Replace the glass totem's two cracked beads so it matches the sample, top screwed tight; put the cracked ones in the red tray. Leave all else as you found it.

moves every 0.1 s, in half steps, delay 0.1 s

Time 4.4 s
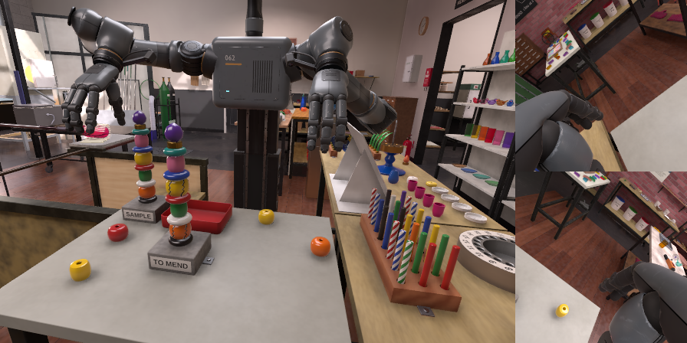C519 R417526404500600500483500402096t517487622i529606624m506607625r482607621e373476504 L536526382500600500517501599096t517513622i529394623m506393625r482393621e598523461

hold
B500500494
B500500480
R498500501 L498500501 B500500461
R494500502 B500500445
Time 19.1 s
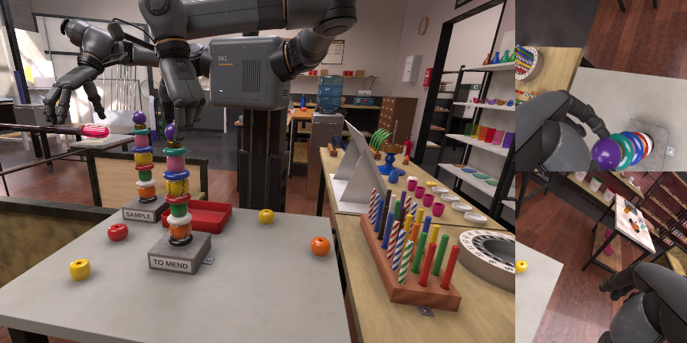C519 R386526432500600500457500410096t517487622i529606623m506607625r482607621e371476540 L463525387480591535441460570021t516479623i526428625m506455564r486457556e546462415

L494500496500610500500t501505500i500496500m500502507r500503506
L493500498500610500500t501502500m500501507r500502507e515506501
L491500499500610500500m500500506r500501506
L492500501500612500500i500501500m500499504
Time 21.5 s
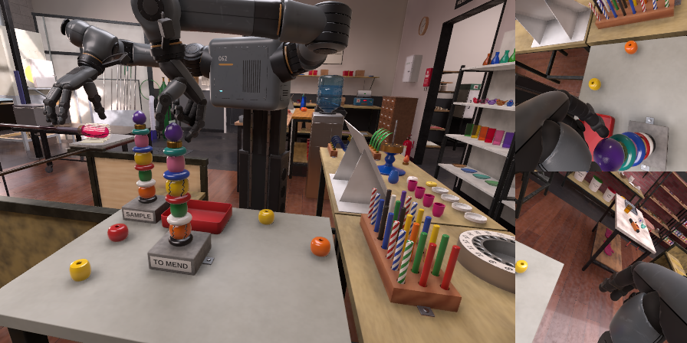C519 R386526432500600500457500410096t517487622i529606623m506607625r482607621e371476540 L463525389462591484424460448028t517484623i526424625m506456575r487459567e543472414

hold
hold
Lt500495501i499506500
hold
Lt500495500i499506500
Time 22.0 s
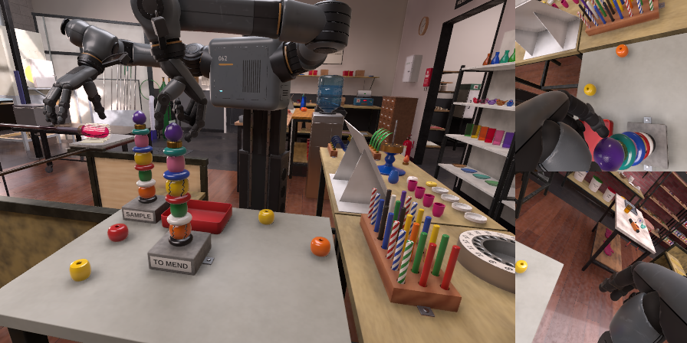C519 R386526432499600500457500410096t517487622i529606623m506607625r482607621e371476540 L463525389462591486422460453027t517484623i526425625m506456575r487459567e543472414

Lt500495500i499506500
Lt500495500i500501500
Lt500497500i499505499
Lt501490498i499512497m500500498r500500498
Lt501483495i498519494m500500497r500500497
L498500501500486500500t502481495i499521493
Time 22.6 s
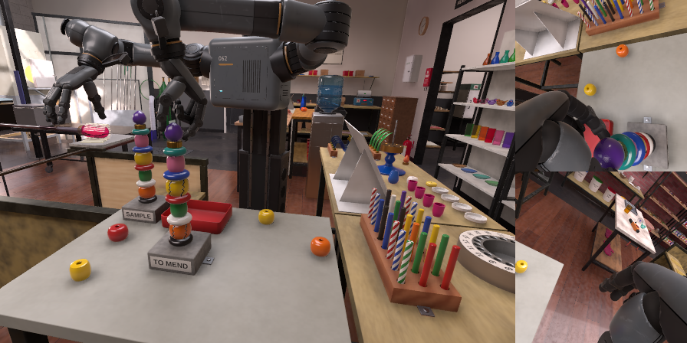C519 R386526432499600500457500410096t517487622i529606623m506607625r482607621e371476540 L463525389462591486422460453018t517478624i526430625m506456574r487459566e543472414

L497500503500462500500t502480495i498522493m500500497r500500497
L495500504500432500500m500500497r500500497
L491500505500404500500t504480495m500500497
L489500504498390501500t505480495m500500497r500500497e502496499
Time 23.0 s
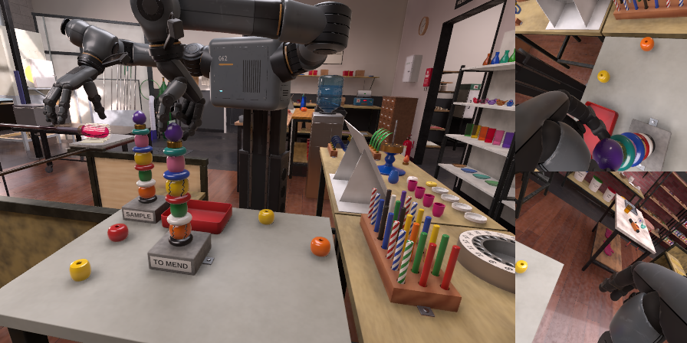C519 R386526432499600500457500410096t517487622i529606623m506607625r482607621e371476540 L462525389470591473444460427017t514477623i525432625m506456570r487459562e543472414

L490500502498386501500e506490500
L489498498500384500500m500500497r500500497e509492501
L490498495501384502500e515496501
L492500495498384501500t506480495m500500497r500499498e518492502
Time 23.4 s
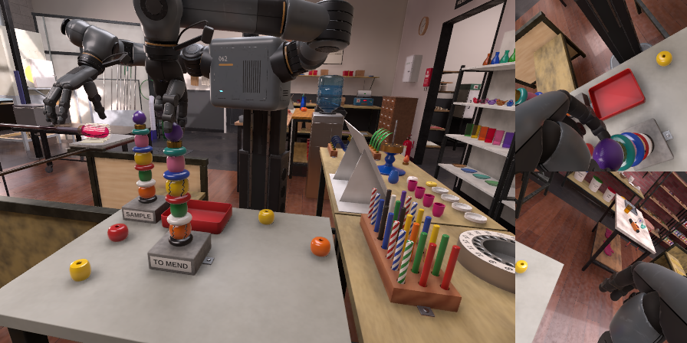C519 R386526432499600500457500410096t517487622i529606623m506607625r482607621e371476540 L461525388501591459518460410017t515477623i525432625m506456567r487459559e544471414

L493500492498384501500e520488503
L497498491500384500500e516486503
L498500490500384500500m500499499r500499499e516488503
L500500489498384501500e514484503
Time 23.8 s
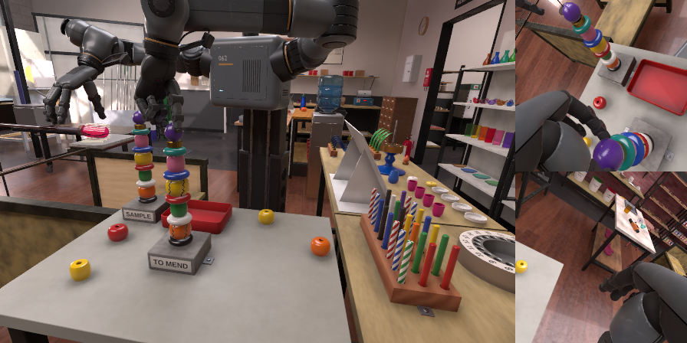C519 R386526432500600500457500410096t517487622i529606623m506607625r482607621e371475540 L461525387532591475580460456017t515478623i525432625m506456564r487458558e547469414

L503498490498386501500
L505498492498384501500
L506500493500384500500
L509500495499384498500e499482503
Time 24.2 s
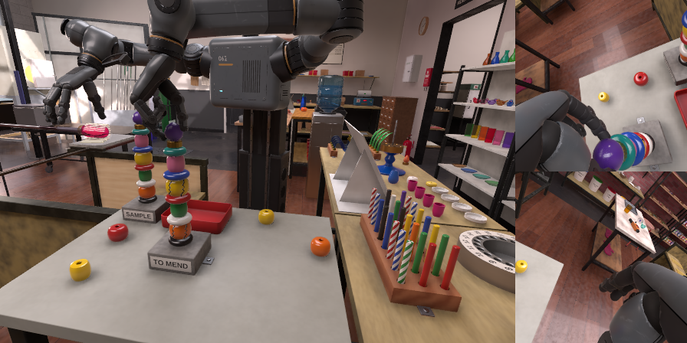C519 R386526432500600500457500410096t517487622i529606623m506607625r482607621e371476540 L462525386540591507586460533018t515478623i525432625m506455564r486458557e550466415

L509498497499384498500
L510498498499384498500
L511498500500384500500
L510498503500384500500e490488502
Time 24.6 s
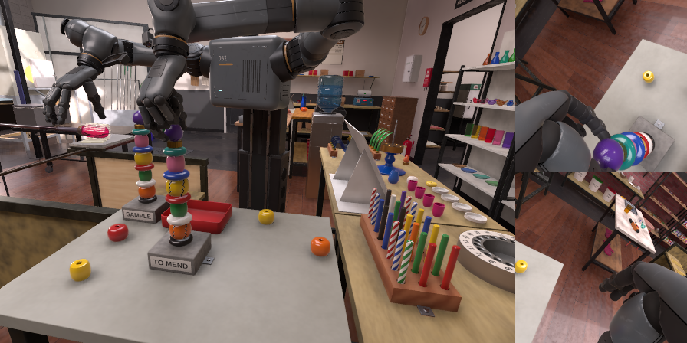C519 R386526432500600500457500410096t517487622i529606623m506607625r482607621e371476540 L463525386520591535531460586018t515478623i525432625m506455564r486458557e550464415

L510498505499384498500t506479495e484484502
L509498507499384498500
L507498508499384498500
L505498509500396500500
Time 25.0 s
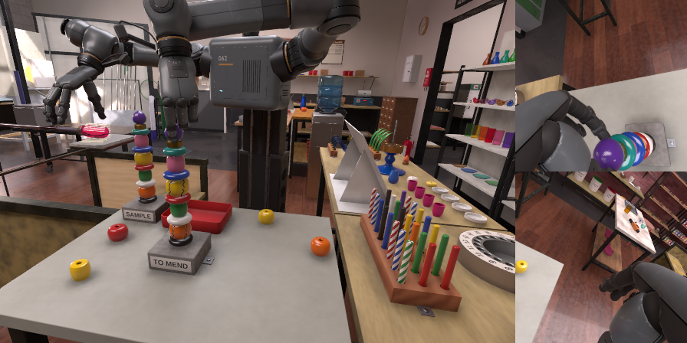C519 R386526432499600500457500410096t517487622i529606623m506607625r482607621e371476540 L464525387490591539463460584018t516478623i525432625m506455564r486458557e547462416

L503498507500416500500e485492501
L500500506502446499500e487494500
L499500503502476499500
hold
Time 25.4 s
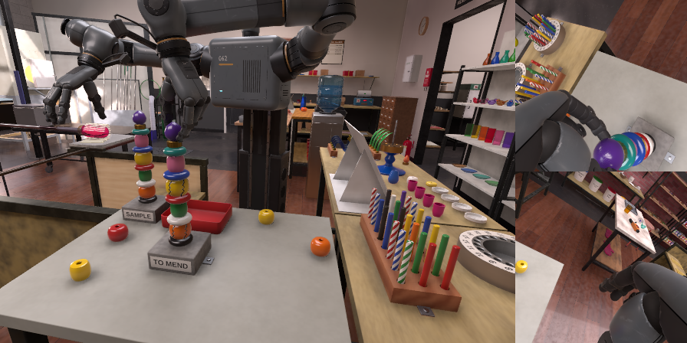C519 R386526432499600500457500410096t517487622i529606623m506607625r482607621e371476540 L464525388469591526420460545018t516478624i525432625m506455564r486458557e545461416

hold
L500500500500506500500t505484497i499516496
L500500500500510500500t502495499i500506499
L497500499500520500500t500501500i500499500
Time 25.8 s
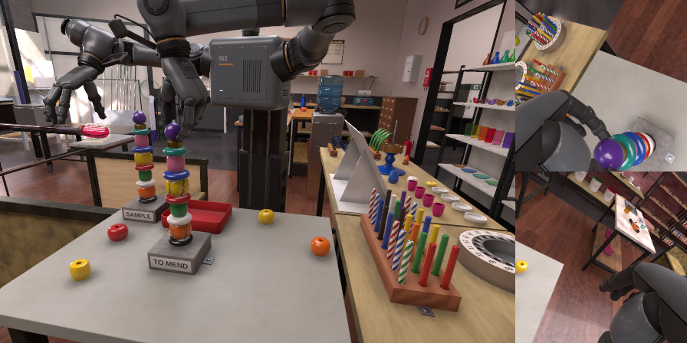C519 R386526432499600500457500410096t517487622i529606623m506607625r482607621e371476540 L464525388470591527421460547018t516478624i525431625m506455564r486458557e544461415

L497500497500532500500t499501500i500499500
L497500497501544502500t499502500i500499500
L498500494501558502500t499502500i500499500
L496500495500582500500t500505500i500495500m500500502r500501501
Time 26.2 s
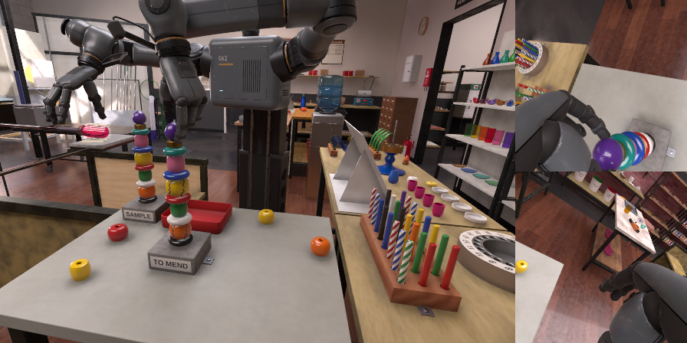C519 R386526432499600500457500410096t517487622i529606623m506607625r482607621e371476540 L464525387478591534436460566021t516480624i526428626m506455564r486458557e545461415

L494500496500602500500i501494499m500501505r500501505e513500501
L492500496500610500500t501503500i500496499m500502507r500502506
L492498496500612500500m500501507r500502506
L491500499500612500500m500500506r500501505e513506500
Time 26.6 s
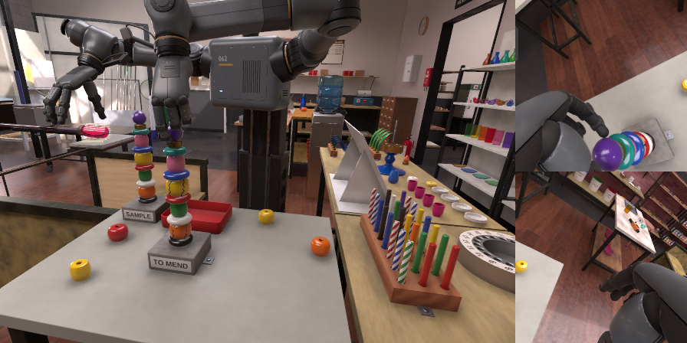C519 R386526432500600500457500410096t517487622i529606623m506607625r482607621e371476540 L463525387507591540499460592027t516484624i526423625m506457570r487459562e548462415

L492500501501610502500r500500504e511504500
L491500503501610502500e508510499
L491500505500612500500m500500501e504512499
L494500507500612500500e499508498
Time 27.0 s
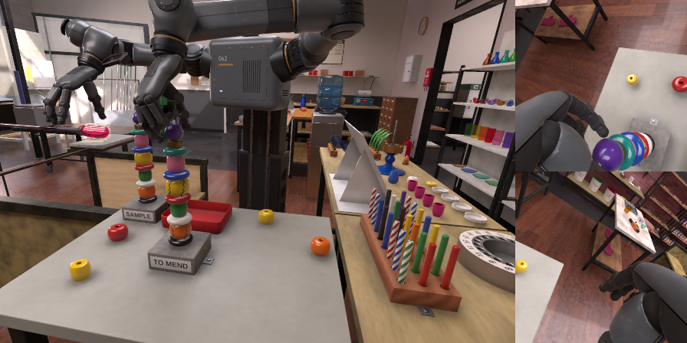C519 R386526432500600500457500410096t517487622i529606623m506607625r482607621e371476540 L462525386534591522567460563028t516484624i526423625m506456574r487460566e550464415

L495500508502612499500
L497500510500612500500
L499500509500612500500
L501500508500612500500
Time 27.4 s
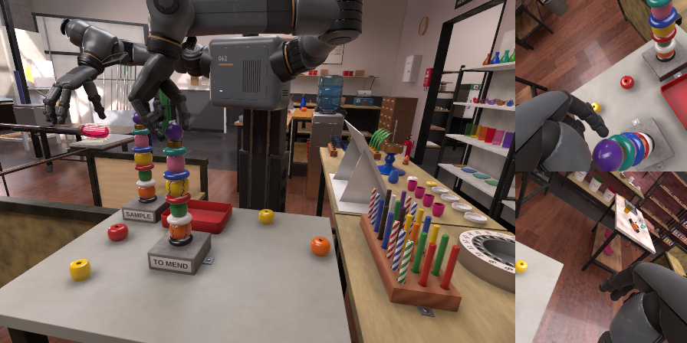C519 R386526432499600500457500410096t517487622i529606623m506607625r482607621e371476540 L461525387539591489591460492028t516484624i526423625m506456575r487460566e549467415

L502500510500614500500e489510498
L505500509500612500500e484504497
L507498508502612499500
L507498506502612499500
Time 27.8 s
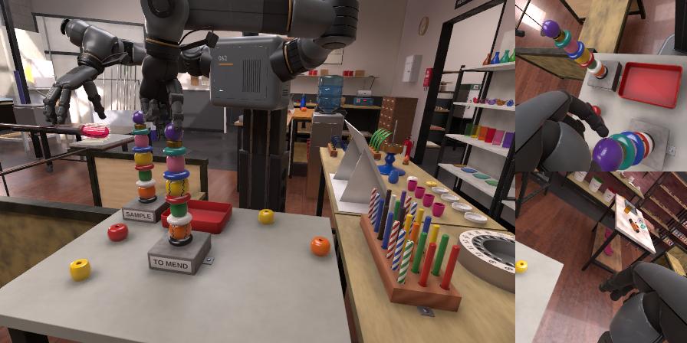C519 R386526432499600500457500410096t517487622i529606623m506607625r482607621e371475540 L461525388518591463555460427028t516484624i526423625m506456575r487460567e547469414

L508500505500612500500
L510502503500612500500e489504500
L509500501500612500500e489500500
L510498498500612500500e487500499
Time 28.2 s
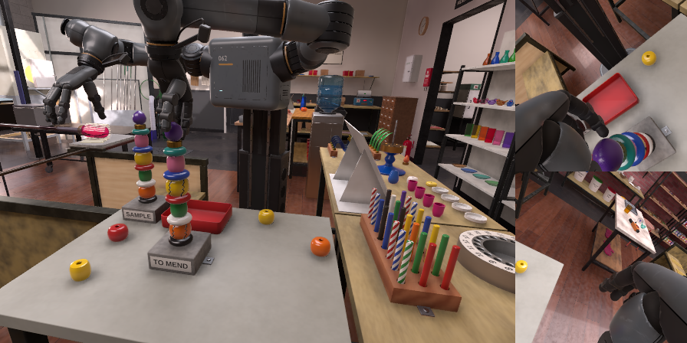C519 R386526432499600500457500410096t517487622i529606623m506607625r482607621e371476540 L462525389485591462483460410028t516484624i526423625m506456575r487460567e544472414

L509500497500608500500e491500499
L506500498500590500500
L504500499500568500500
L502502499500538500500
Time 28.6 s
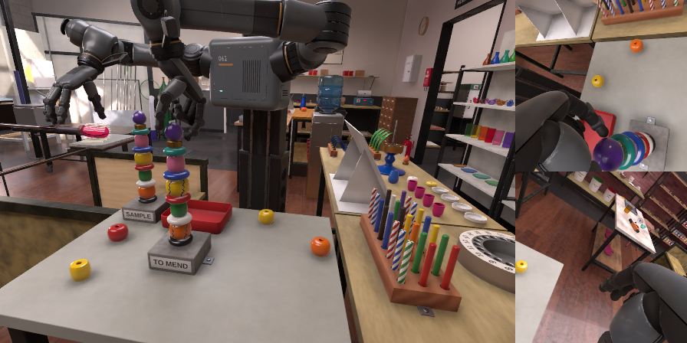C519 R386526432499600500457500410096t517487622i529606623m506607625r482607621e371476540 L463525389463591482427460445028t516484624i526423625m506456575r487460567e543472414

hold
L500498500
hold
hold
L500500500
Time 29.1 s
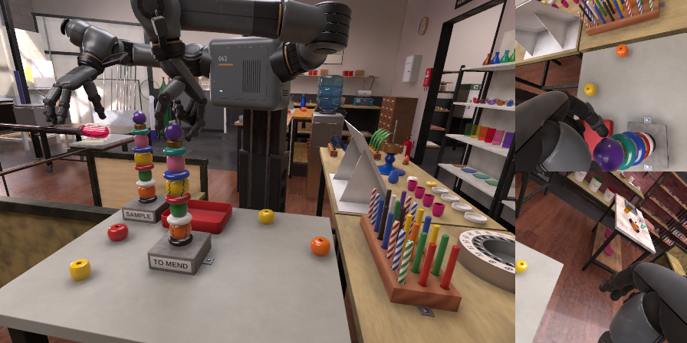C519 R386526432500600500457500410096t517487622i529606623m506607625r482607621e371476540 L463525389462591486422460453028t516484624i526423625m506456575r487460567e543472414

Lt500495500i499504500
hold
Lt500495500
Lt500495500i499504500
hold
Lt500501500i499504500
Lt501496499
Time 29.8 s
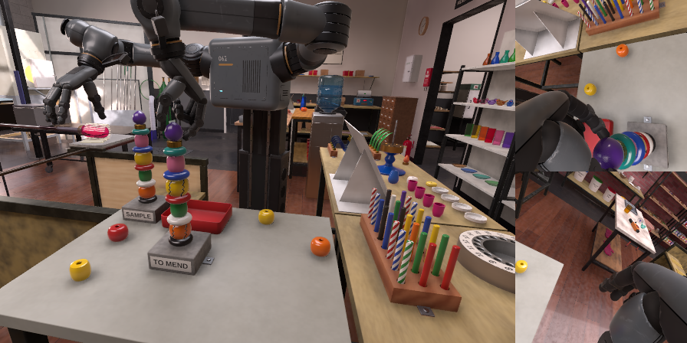C519 R386526432499600500457500410096t517487622i529606623m506607625r482607621e371476540 L463525389462591486422460452020t516479624i526429625m506456575r487460567e543472414

Lt501488498i499510498m500500498r500500498
Lt502482496i499515496m500500497r500500497
hold
L501500502500486500500t502481495i499517495m500500497r500500497
L499500503500462500500m500500497r500500497
L495500504500432500500m500500497
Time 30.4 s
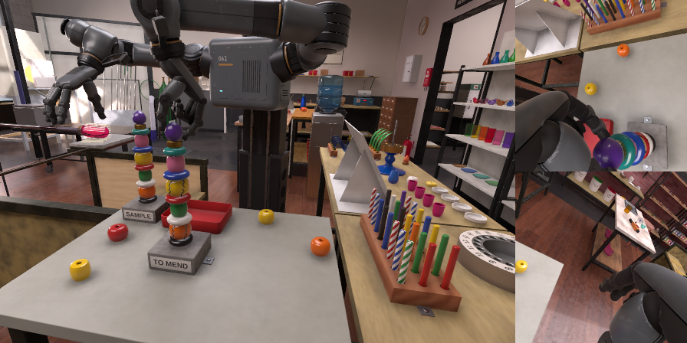C519 R386526432500600500457500410096t517487622i529606623m506607625r482607621e371476540 L463525389462591484424460449017t516477623i526430625m506456571r487460563e543472414

L493500505500404500500m500500497r500500497e497494499
L491500503500390500500t505481496i498518495m500500497e504490500
L490500502500386500500m500500497r500499497e509492501
L489500500498384501500m500500497
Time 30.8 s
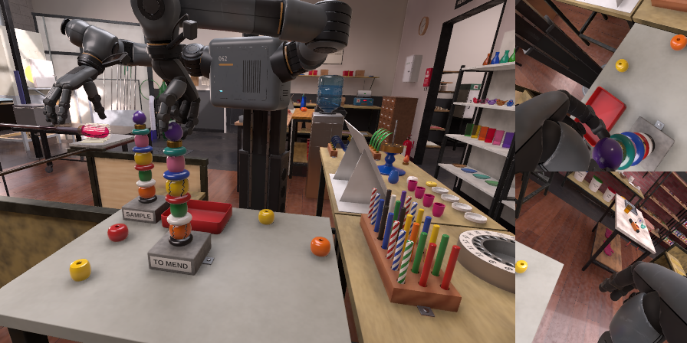C519 R386526432499600500457500410096t517487622i529606623m506607625r482607621e371476540 L462525389476591467460460417016t514476623i526430625m506456568r487460560e543471414

L490500497498384501500t505481495m500500497r500499498
L492500495500384500500t505480495m500499498r500499498
L493500492500384500500e516488503
L495500491500384500500e518484504
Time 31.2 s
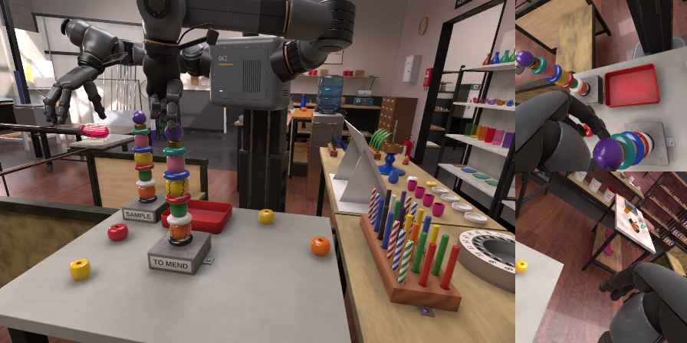C519 R386526432499600500457500410096t517487622i529606623m506607625r482607621e371476540 L461525388514591462546460421017t515477623i526430625m506456564r487458557e546471414

L497500491498384501500e518484504
L498500490498384501500e517482504
L503500490498384501500
L503500490500384500500
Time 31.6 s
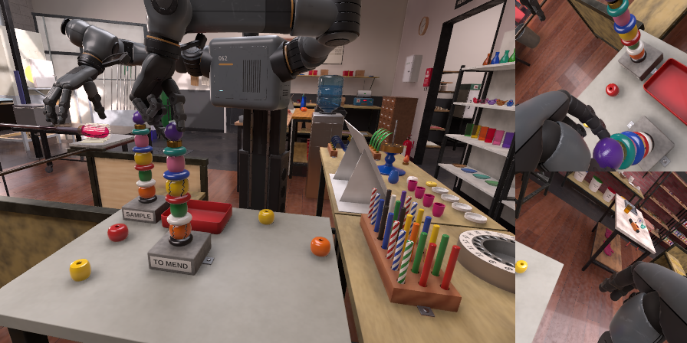C519 R386526432499600500457500410096t517487622i529606623m506607625r482607621e371476540 L461525387538591486590460484017t515477623i526430625m506455564r487458556e549467415

L505500492500384500500t506480495i498519494r500499500
L508500493498384501500e503484503
L509500495497384499500e494482502
L509500497500384500500e492486501
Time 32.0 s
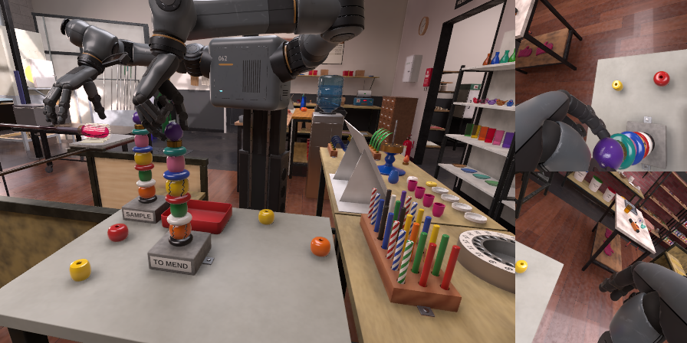C519 R386526432500600500457500410096t517487622i529606623m506607625r482607621e371476540 L462525386535591520571460558017t515477624i526431625m506455564r486457556e550464415

L510500498500384500500e492490501
L509500501500384500500e487490500
L508500504499384498500e483492500
L508500505499384498500
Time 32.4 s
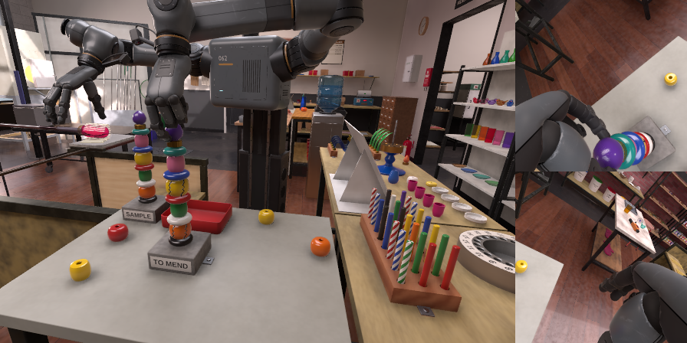C519 R386526432499600500457500410096t517487622i529606623m506607625r482607621e371475540 L463525387508591540502460592017t516477624i526431625m506455564r486457556e549462416

L507500506500384500500
L505500507500396500500e483496500
L504500505500416500500e485492501
L501500504502446499500
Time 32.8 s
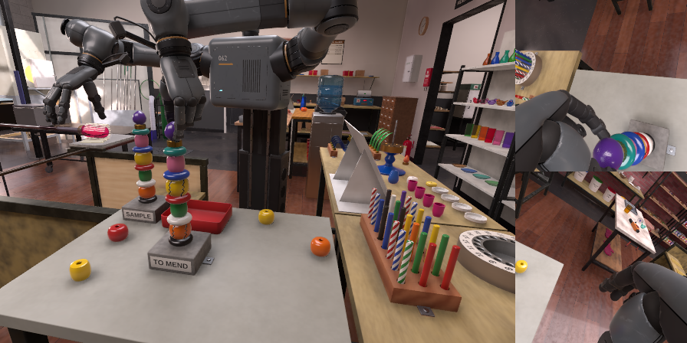C519 R386526432500600500457500410096t517487622i529606623m506607625r482607621e371476540 L464525388476591532433460563017t515477624i526431625m506455564r486457556e546461415

L501500502502476499500
hold
hold
L499500498500506500500t505484496i499514496
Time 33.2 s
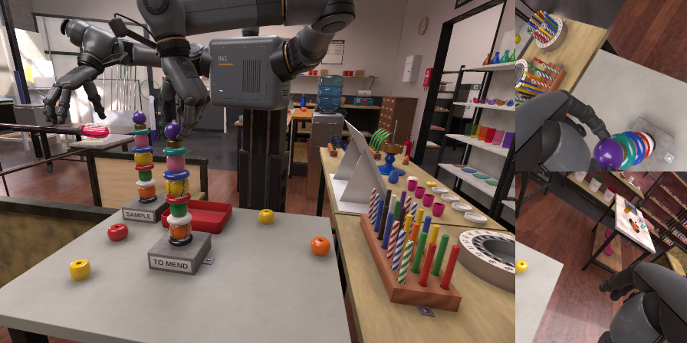C519 R386526432500600500457500410096t517487622i529606623m506607625r482607621e371476540 L464525388469591526420460544017t515477624i526431625m506455564r486457556e544461416

L499500498500512500500t502495499i500505499
L499500498500520500500t500501500i500499500
L499500496500530500500t499501500i500499500
L499500496500544500500t499502500i500498500
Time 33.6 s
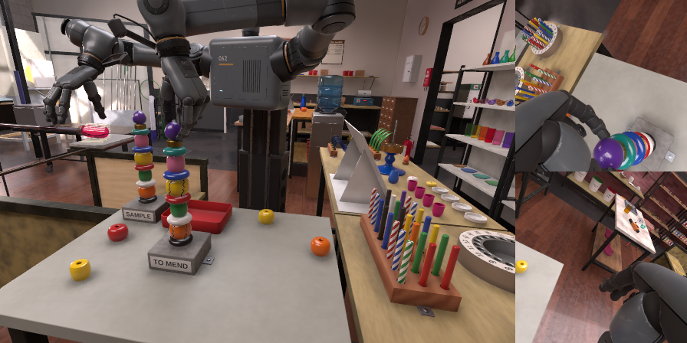C519 R386526432499600500457500410096t517487622i529606623m506607625r482607621e371476540 L464525388471591528424460551019t516478624i526429625m506455564r486457556e545461416

L499500496500558500500t499502500i500498500
L496500495501582502500t500506500i500495500m500500502r500501502e513498501
L493500494501602502500t501505500m500501506r500501505
L492500495500610500500m500500506r500501505
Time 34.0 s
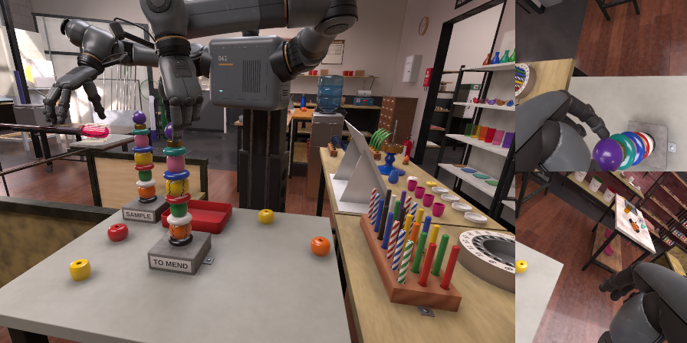C519 R386526432500600500457500410096t517487622i529606623m506607625r482607621e371476540 L464525387486591538454460579023t515481624i526426625m506455564r486457557e546461416

L492500496500610500500t501501500m500500506r500501505
L491500499500612500500m500500506r500501505e513508500
L492500501500612500500r500501505e511504500
L491498503501612502500e506504500
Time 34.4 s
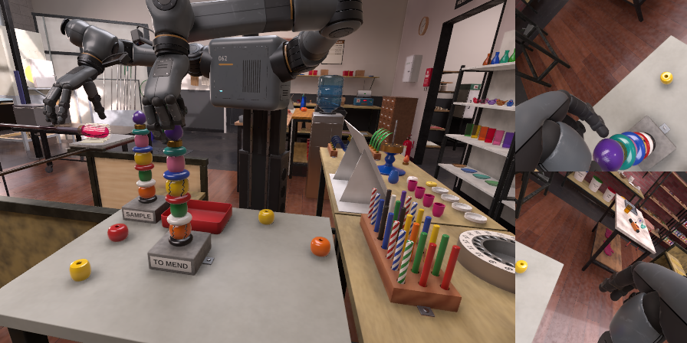C519 R386526432500600500457500410096t517487622i529606623m506607625r482607621e371476540 L463525386515591538517460590028t516484624i526423625m506456571r487459562e549463415

L491500505501612502500m500500501
L494500507500612500500
L496500508500612500500
L497500510500612500500
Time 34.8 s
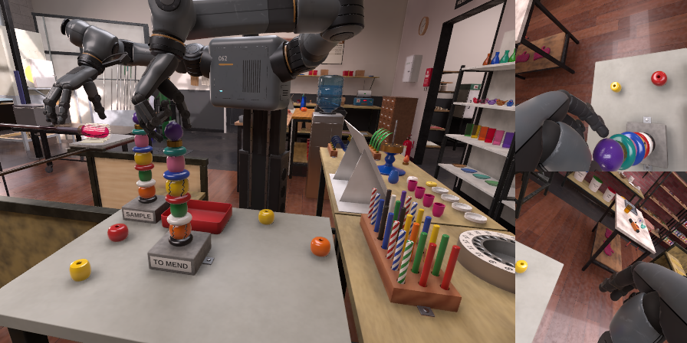C519 R386526432500600500457500410096t517487622i529606623m506607625r482607621e371476540 L462525386538591514579460547028t516484624i526423625m506456574r487459566e550465415

L500500511500612500500e490510497
L500500511500612500500e489508498
L502500510502612499500e484510497
L505500509502612499500e484510497
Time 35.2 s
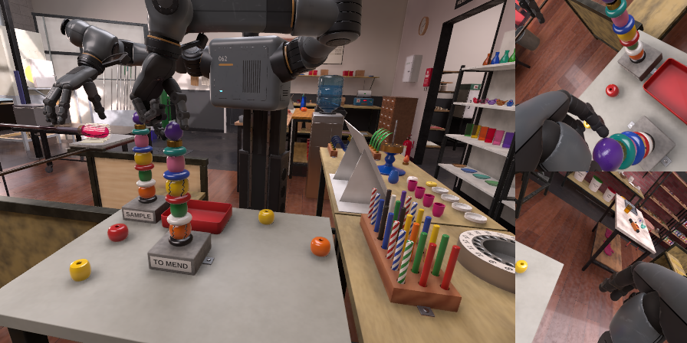C519 R386526432500600500457500410096t517487622i529606623m506607625r482607621e371476540 L461525387533591477584460464028t516484624i526423625m506456575r487459566e548468415

L507500506500612500500
L507500506500612500500
L508500505500612500500
L510500503500610500500e487504499
